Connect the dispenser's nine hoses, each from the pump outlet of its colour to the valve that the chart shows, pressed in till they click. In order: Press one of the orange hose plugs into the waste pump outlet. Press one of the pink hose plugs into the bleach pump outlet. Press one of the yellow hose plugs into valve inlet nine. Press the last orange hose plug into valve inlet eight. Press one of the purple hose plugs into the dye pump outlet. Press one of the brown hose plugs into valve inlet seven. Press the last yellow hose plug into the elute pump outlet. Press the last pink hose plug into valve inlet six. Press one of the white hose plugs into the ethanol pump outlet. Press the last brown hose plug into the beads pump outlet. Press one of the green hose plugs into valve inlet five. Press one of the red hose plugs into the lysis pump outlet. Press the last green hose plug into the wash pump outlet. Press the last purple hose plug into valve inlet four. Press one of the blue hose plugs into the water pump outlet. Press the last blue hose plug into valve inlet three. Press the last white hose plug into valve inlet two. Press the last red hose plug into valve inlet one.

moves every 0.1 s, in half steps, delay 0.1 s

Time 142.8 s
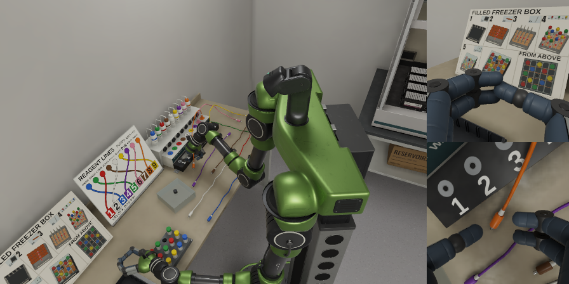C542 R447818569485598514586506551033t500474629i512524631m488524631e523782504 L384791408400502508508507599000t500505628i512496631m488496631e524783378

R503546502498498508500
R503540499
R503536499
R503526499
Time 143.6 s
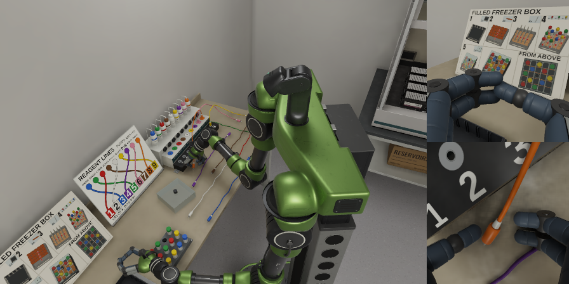C542 R448828570481597513585510551035t500474629i512525631m488525631e525782503 L384791408400502508508507599000t500505628i512496631m488496631e524783378

hold
Rt500505500i500495500m500495500
hold
Rt500505500i500495500m500495500
Rt500505500i500495500m500495500
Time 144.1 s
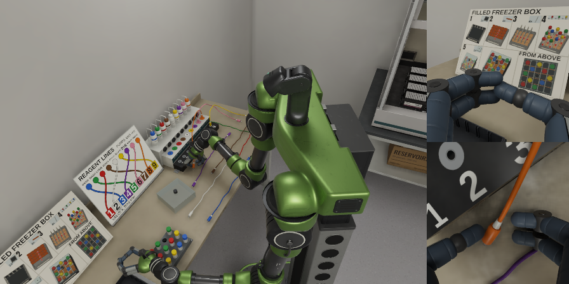C542 R448828570481597513585510551027t500477629i512521631m488522631e525782503 L384791408400502508508507599000t500505628i512496631m488496631e524783378

Rt500505500i500495500m500495500
Rt500505500i500495500m500495500
Rt500505500i500495500m500495500
Rt500502500i500495500m500495500
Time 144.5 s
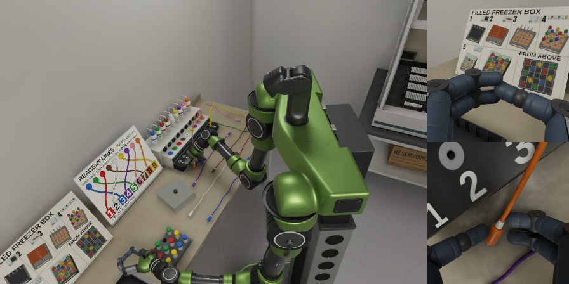C542 R448828570481597513585510551017t500483629i512516631m488516631e525782503 L384791408400502508508507599000t500505628i512496631m488496631e524783378

Rt500499500i500495500m500495500
Ri500495500m500495500
Ri500494500m500495500
Ri500494500m500495500
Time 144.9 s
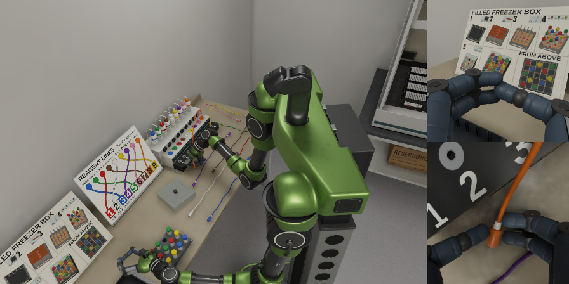C542 R448828570481597513585510551012t500482630i512512631m488511631e525782503 L384791408400502508508507599000t500505628i512496631m488496631e524783378

Ri500494500m500495500
Ri500499499m500495500
Rm500497500
Rt500510495i500492495m500494496
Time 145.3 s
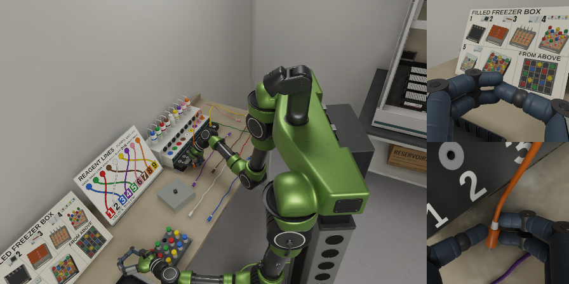C542 R448828570481597513585510551010t500481630i512509632m488506631e525782503 L384791408400502508508507599000t500505628i512496631m488496631e524783378

Rt500519488i500485491m500488491
Rt500521485i500482489m500485489
hold
hold
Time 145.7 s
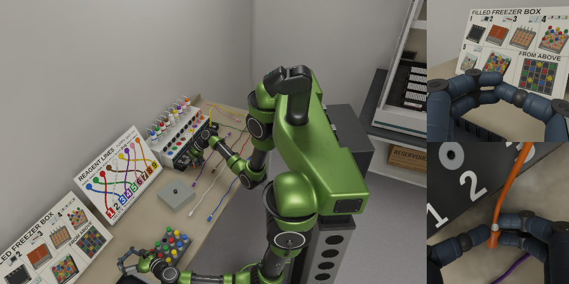C542 R448828570481597513585510551005t500484628i512507630m488506630e525782503 L384791408400502508508507599000t500505628i512496631m488496631e524783378

R501496498
R501490498
R501482498
R503470499
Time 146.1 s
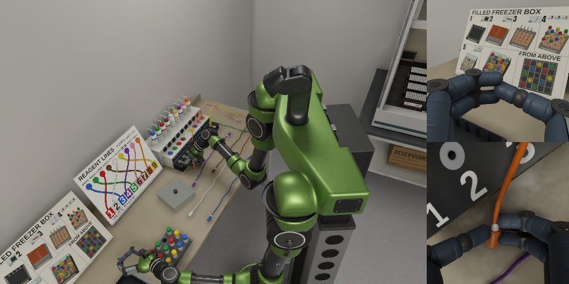C542 R448828570481597513585510551005t500485628i512507630m488506630e525782503 L384791408400502508508507599000t500505628i512496631m488496631e524783378

R503460499
R503454499
R501456498
R501464498
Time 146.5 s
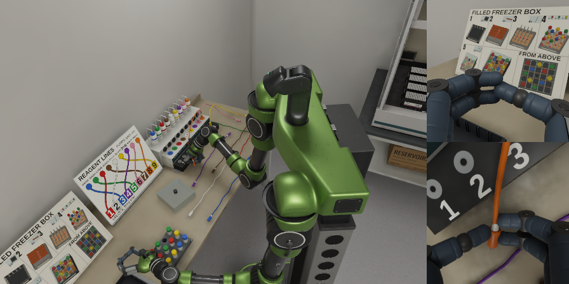C542 R448822570481597513585510551005t500485628i512507630m488506630e524782503 L384791408400502508508507599000t500505628i512496631m488496631e524783378

R501476498
R501486498
hold
hold
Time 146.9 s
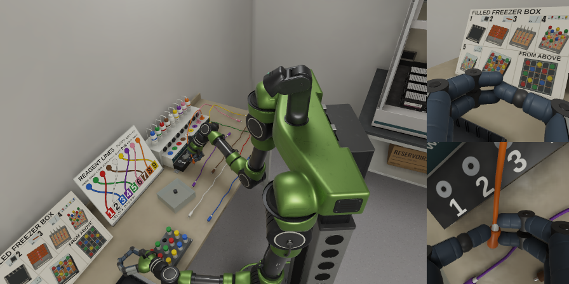C542 R448819570481597513585510551005t500485628i512507630m488506630e524782504 L384791408400502508508507599000t500505628i512496631m488496631e524783378

hold
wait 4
R527500509501508498500
R551504519499518497500
R575506527499524497500
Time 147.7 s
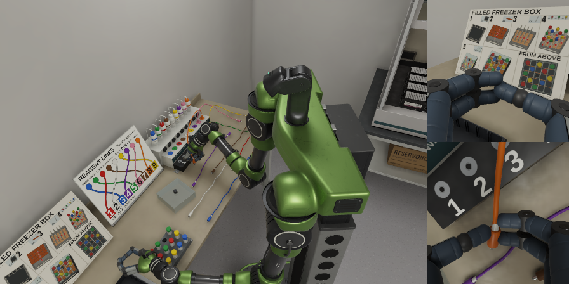C542 R449819571481597513586510550005t500485628i512507630m488506630e524782504 L384791408400502508508507599000t500505628i512496631m488496631e524783378

R583506529499528497500
R585508530500528496500
R582506531500530496500
R582508531499528495500
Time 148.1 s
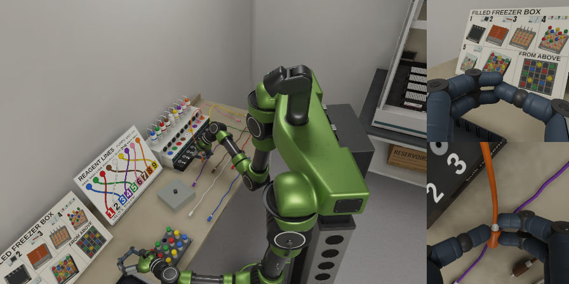C542 R462820575485598515593508536005t500485628i512507630m488506630e528783500 L384791408400502508508507599000t500505628i512496631m488496631e524783378

R580510530500528496500
R559522522500520496500
R536534510
R514538504
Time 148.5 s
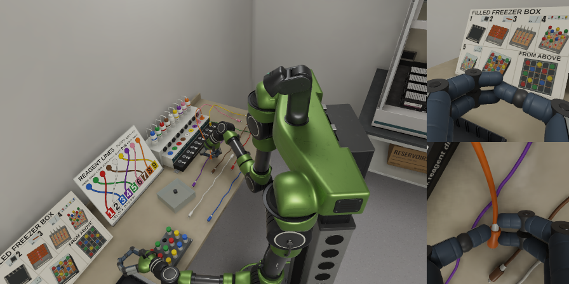C542 R473822580490598516597506523005t500485627i512507630m488506630e531784498 L384791408400502508508507599000t500505628i512496631m488496631e524783378

R504534500t500518488i500485490m500486490
R501522498t500513492i500491494m500492494
Rt500504498i500502498m500504498
Rt500496501i500511500m500512500
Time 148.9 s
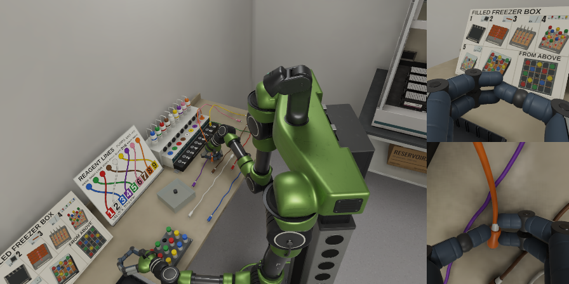C542 R474828580490598517597506522006t500485628i512508630m488507630e532784497 L384791408400502508508507599000t500505628i512496631m488496631e524783378

Rt500495502i500512500m500513500
Rt500494503i500511501m500512501
Rt500497502i500505501m500505501
Rt500499500i500501500m500501500
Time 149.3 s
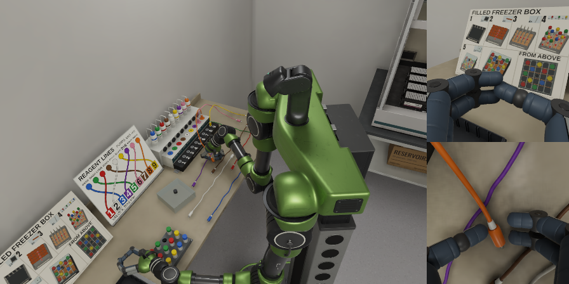C542 R474828580490598517597506522023t500480630i512520630m488520630e532784497 L384791408400502508508507599000t500505628i512496631m488496631e524783378

R503494499i500499500
R503476499499502497500
R503454499501502494500m500499500
R501436498502504489500
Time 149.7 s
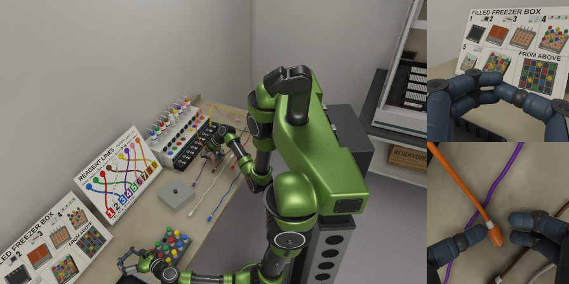C542 R474826580491598517597505522023t500480629i512519631m488520630e532784497 L384791408400502508508507599000t500505628i512496631m488496631e524783378

R501432498502504489500
R501448498502502492500
hold
hold
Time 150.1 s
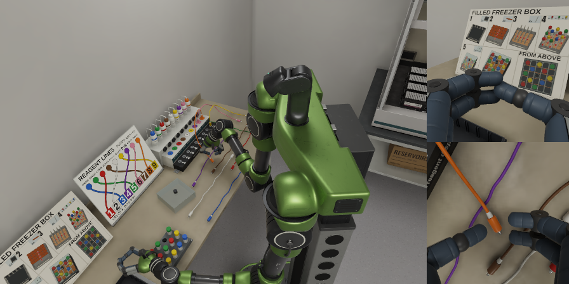C542 R474817580497598518598500520023t500480629i512519631m488519630e530783499 L384791408400502508508507599000t500505628i512496631m488496631e524783378

R503494499
hold
hold
hold
hold
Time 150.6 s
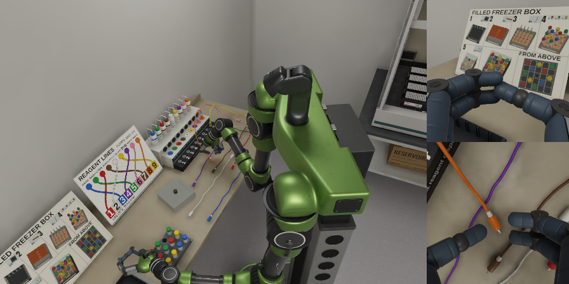C542 R474816580497598518598499520023t500480629i512519631m488519630e530783499 L384791408400502508508507599000t500505628i512496631m488496631e524783378

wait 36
R499500497497486498500
R496504495492474498500
R494510494489462495500
R491518495489458495500
R492526493489456495500
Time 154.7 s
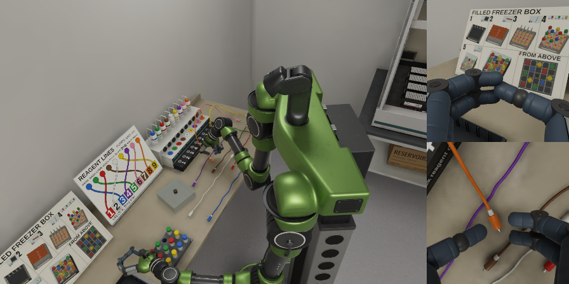C542 R474817580496599515595499531023t500480629i512519631m488519630e529783502 L384791408400502508508507599000t500505628i512496631m488496631e524783378

R492532493489458495500
R496538495490470497500
R498540496
R502538497498492499500
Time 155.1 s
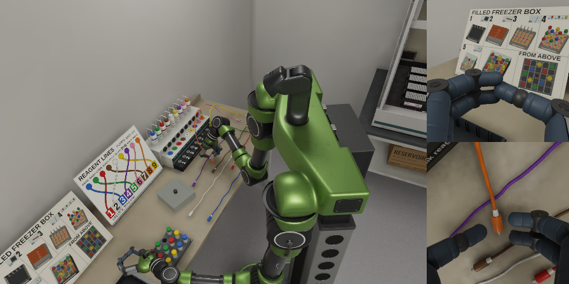C542 R472822579496600508586499551023t500480629i512519631m488519630e526782507 L384791408400502508508507599000t500505628i512496631m488496631e524783378

R501534498
R501524498
R501516498
hold
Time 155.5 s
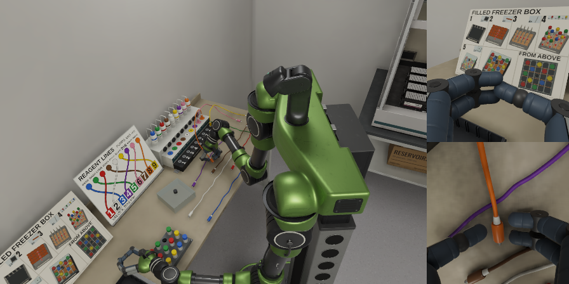C542 R472828579497600507584499554023t500480629i512519631m488519630e526782507 L384791408400502508508507599000t500505628i512496631m488496631e524783378

hold
hold
Rt500504500i500496500m500496500
Rt500505500i500495500m500495500
Ri500495500
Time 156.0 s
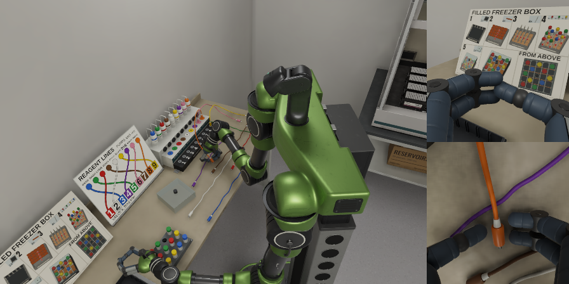C542 R472829579497600507584499554022t500480629i512519631m488519630e526782507 L384791408400502508508507599000t500505628i512496631m488496631e524783378

Rt500505500i500495500m500495500
Rt500505500i500495500m500495500
Ri500495500m500495500
Rt500499500i500495500m500501500
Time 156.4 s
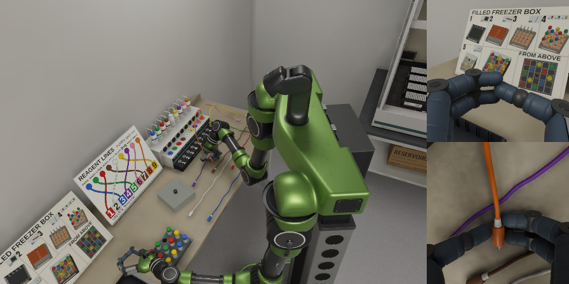C542 R472829579497600507584499554010t500486629i512513631m488513631e526782507 L384791408400502508508507599000t500505628i512496631m488496631e524783378

Rt500505497i500497498m500496498
Rt500515491i500490494m500489494
Rt500522483i500485489m500482489
Rt500522481i500483488m500481488
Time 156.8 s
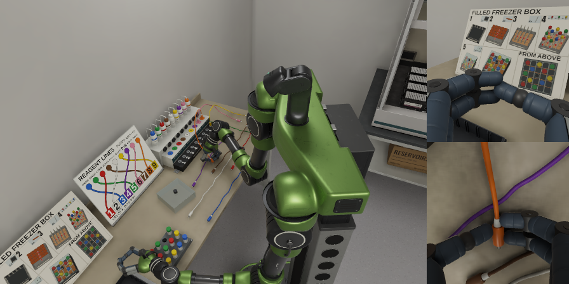C542 R472829579497600507584499554007t500487629i512510630m488512631e526782507 L384791408400502508508507599000t500505628i512496631m488496631e524783378

Rt500520483
Rt500518487
R503492499
R503486499
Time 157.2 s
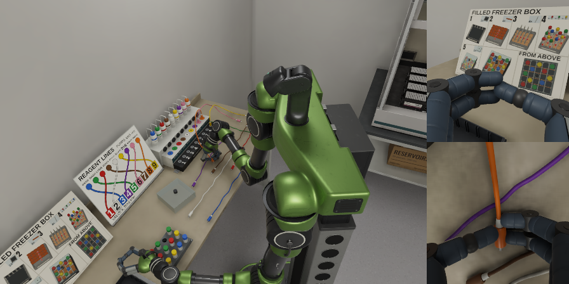C542 R472829579497600507584499554003t500492624i512511630m488513631e526782507 L384791408400502508508507599000t500505628i512496631m488496631e524783378

R503476499
R501466498
R501458498
R501454498
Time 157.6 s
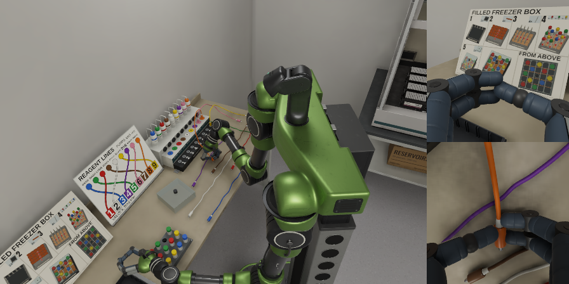C542 R472826579497600507584499554003t500492624i512511630m488513632e526782508 L384791408400502508508507599000t500505628i512496631m488496631e524783378

R501460498
R501468498
R501480498
hold
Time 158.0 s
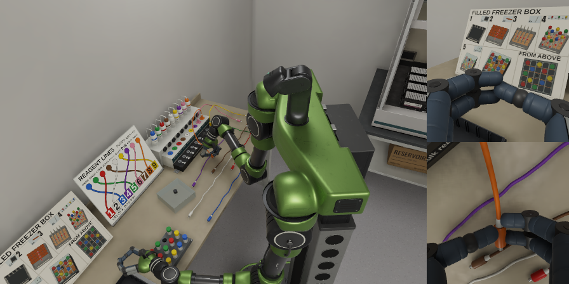C542 R472820579497600507584499554003t500492624i512511630m488513632e526781508 L384791408400502508508507599000t500505628i512496631m488496631e524783378

hold
hold
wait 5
R503490499
R503478499
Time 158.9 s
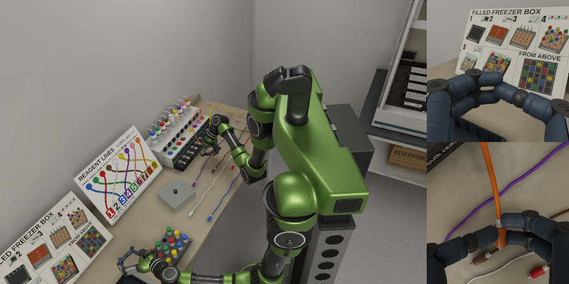C542 R472819579497600507584499554003t500492624i512511630m488513632e526781509 L384791408400502508508507599000t500505628i512496631m488496631e524783378

R502460501501500503500
R502444501504500505500
R503432507509496512500
R506428513515492521500
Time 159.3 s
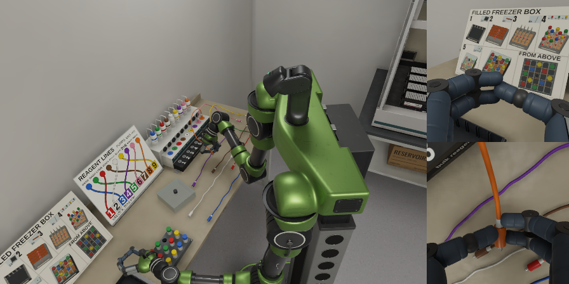C542 R472813579495600508584500554003t500492624i512511630m488513632e525781509 L384791408400502508508507599000t500505628i512496631m488496631e524783378

R507434523525488532500
R509444531535486542500
R508454540545484553500
R510462546552484557500
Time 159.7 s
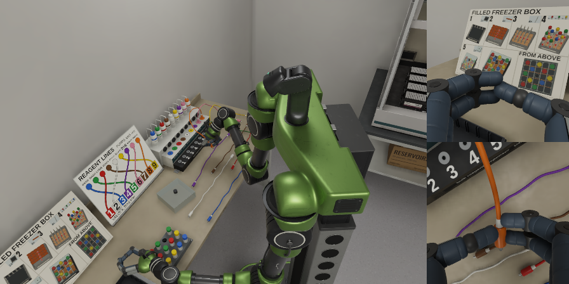C542 R472803584477595521580506560003t500492624i512511630m488513632e528782508 L384791408400502508508507599000t500505628i512496631m488496631e524783378

R510468553557486560500
R511470556561490561500
R510472560565496558500
R511474563569500556500
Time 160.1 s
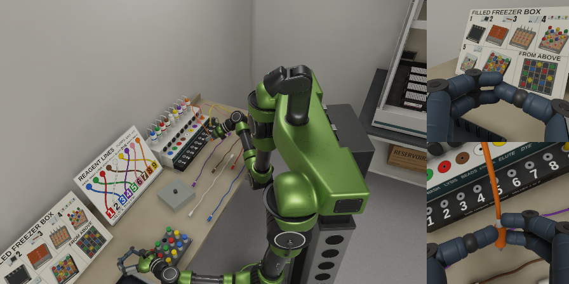C542 R472798593446572544571511569003t500492624i512511630m488513632e533783500 L384791408400502508508507599000t500505628i512496631m488496631e524783378

R513478564569506551500
R513482564569510549500
R512488566566514542500
R510496569561518535500
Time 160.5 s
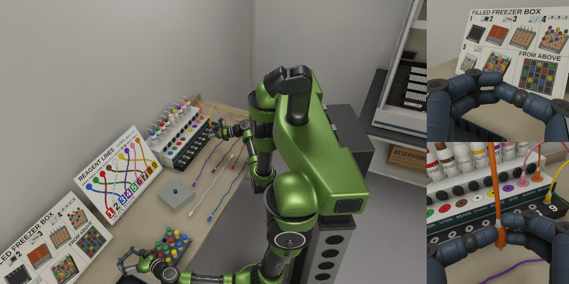C542 R473793603432533565571505571003t500492624i512511630m488513632e535784495 L384791408400502508508507599000t500505628i512496631m488496631e524783378

R506510571552520527500
R499522574541518518500
R491534576528514512500
R483544578517510506500
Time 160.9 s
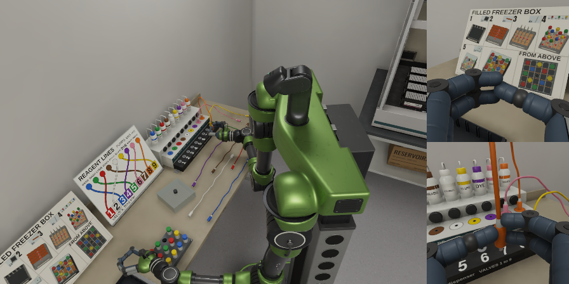C542 R474795615436504577577498564003t500492624i512511630m488513632e534784498 L384791408400502508508507599000t500505628i512496631m488496631e524783378

R478548578510506503500
R475550576
R476548567
R475544560
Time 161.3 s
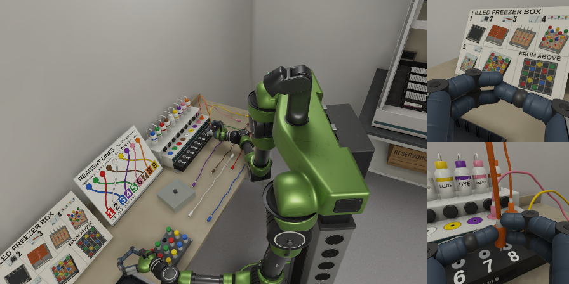C542 R470802628439498579579496561003t500492624i512511630m488513632e532781511 L384791408400502508508507599000t500505628i512496631m488496631e524783378

R478536548
R483528536
R488520523
R494512513
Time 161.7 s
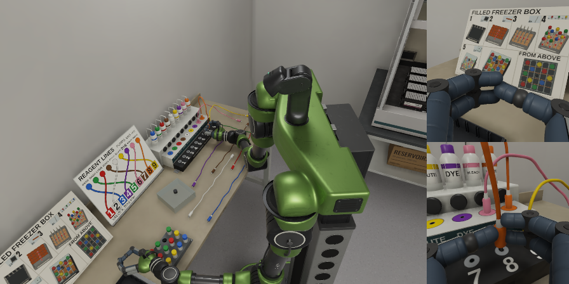C542 R467809636439498579579496561003t500492624i512511630m488513632e529777523 L384791408400502508508507599000t500505628i512496631m488496631e524783378

R497506505
hold
R500498500
hold
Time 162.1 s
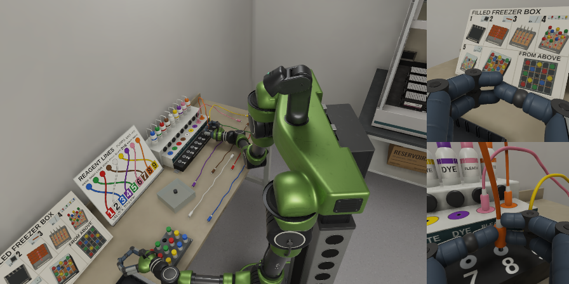C542 R466810637439498579579496561003t500492624i512511630m488513632e529776526 L384791408400502508508507599000t500505628i512496631m488496631e524783378

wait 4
R498504503
R496508507501500498500
R492512509
R492512509
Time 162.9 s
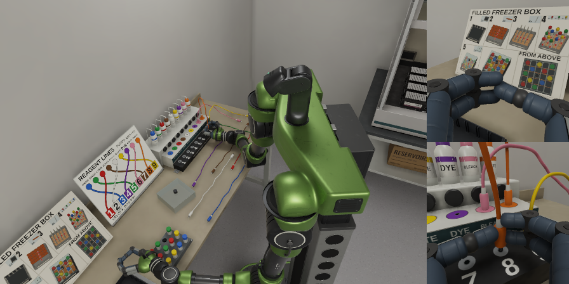C542 R465811638439498579579495561003t500492624i512511630m488513632e528775528 L384791408400502508508507599000t500505628i512496631m488496631e524783378

R493510508
R496508507
R498508503
R500510500
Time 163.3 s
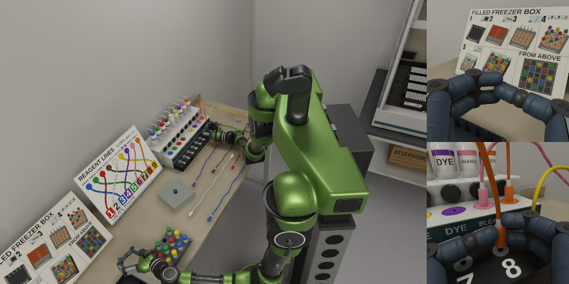C542 R464813640439498579579495561003t500492624i512511630m488513632e527773531 L384791408400502508508507599000t500505628i512496631m488496631e524783378

R503514499
R503518499
R503526499498500499500
R501532498
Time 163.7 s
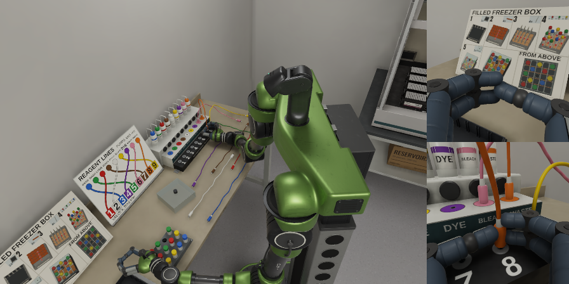C542 R464814640439498579579495561003t500492624i512511631m488513632e527772533 L384791408400502508508507599000t500505628i512496631m488496631e524783378

R501536498
R502538497
hold
hold
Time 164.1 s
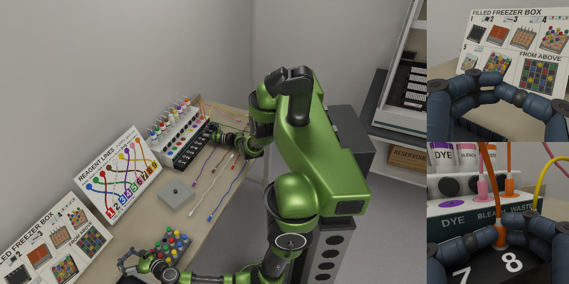C542 R464816640439497579579494561003t500492624i512511631m488513632e526770537 L384791407400502508508507599000t500505628i512496631m488496631e524783378

R504518498
R504506498
R502500497
R502494497
